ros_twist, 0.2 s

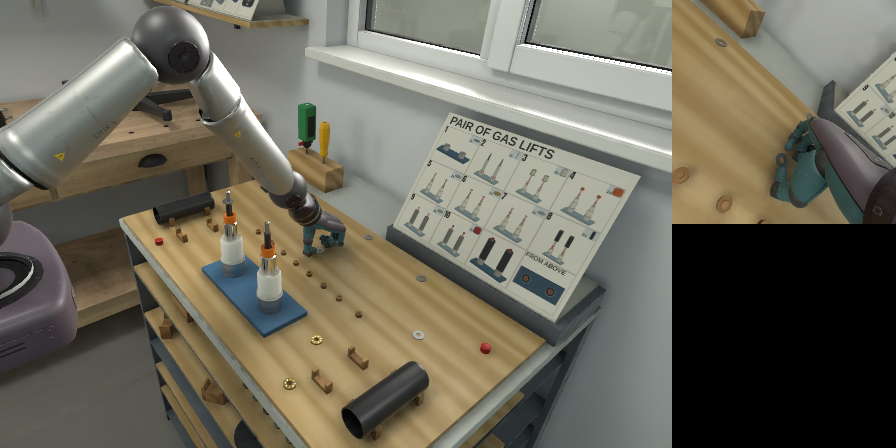R 666 5 11, -1 0 -100, 100 9 -1, 15, tips 17 26 106, 17 68 108, 7 44 74, -10 40 66, -21 39 60. Base. Camera 101 -680 629, 57 64 -52, 77 -64 5

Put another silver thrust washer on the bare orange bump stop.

twist: {linear: {x: -0.001, y: 0.000, z: -0.003}, angular: {x: 0.00, y: 0.00, z: 0.00}}
gripper: {position: 0.015}
thumb: {thumb_x: 0.000, thumb_y: 0.000, thumb_z: 0.000}
index: {index_x: 0.000, index_y: 0.000, index_z: 0.000}
middle: {middle_x: 0.000, middle_y: 0.000, middle_z: 0.000}
ring: {ring_x: 0.000, ring_y: 0.000, ring_z: 0.000}
little: {little_x: 0.000, little_y: 0.000, little_z: 0.000}
cmd_vel: {linear: {x: 0.000, y: 0.000}, angular: {z: 0.00}}
